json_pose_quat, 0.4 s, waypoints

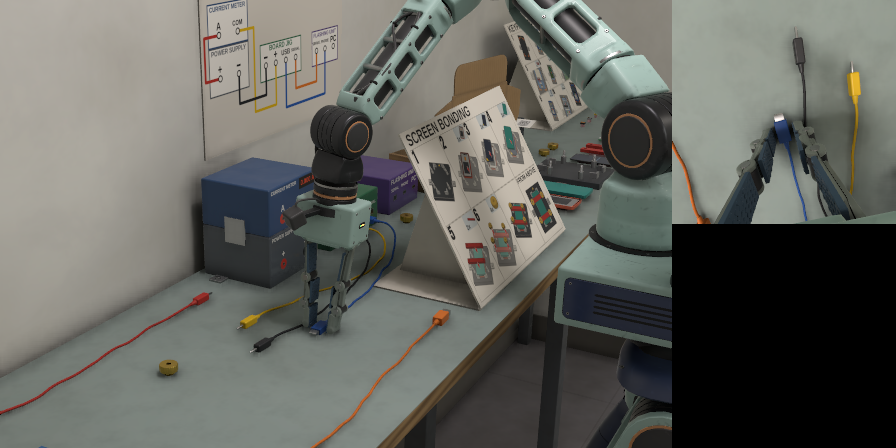R 449 165 24, 6 8 -99, 100 4 7, 27. Base. Camera -245 1341 659, 47 -82 -34, -87 -50 0
{"arm": {"position": [0.449, 0.165, 0.024], "rotation": [0.006, -0.691, -0.721, -0.052], "gripper": 0.027}, "base": [0.000, 0.000, 0.000]}

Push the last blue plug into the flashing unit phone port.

{"arm": {"position": [0.449, 0.166, 0.023], "gripper": 0.000}}
